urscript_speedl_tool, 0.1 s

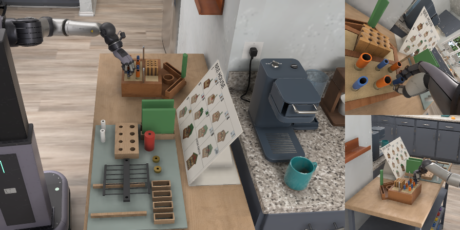R -140 971 1414, 5 100 -2, 76 -5 -65, 12, tips 12 26 104, 21 52 106, 5 49 105, -8 36 47. Base. Camera 1897, 4 65 76, 100 -6 0

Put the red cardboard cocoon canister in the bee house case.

speedl(in_tool([0.000, 0.000, 0.000, 0.00, 0.00, 0.00]), a=5)
rq_move(191)
set_thumb([0.010, -0.004, 0.000])
set_index([0.000, 0.000, 0.000])
set_middle([0.000, 0.000, 0.000])
set_ring([0.000, -0.006, 0.013])
set_base([0.000, 0.000, 0.00])
